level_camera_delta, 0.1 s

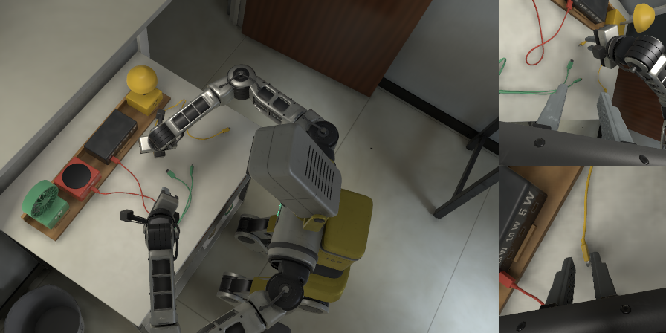R -141 1461 704, -18 95 27, 96 11 27, 21. L -91 1260 456, -7 70 71, 41 -63 66, 40. Base. Camera 1516, 11 91 41, 99 -12 0

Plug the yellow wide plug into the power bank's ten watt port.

R502520497500500500500 L500500500
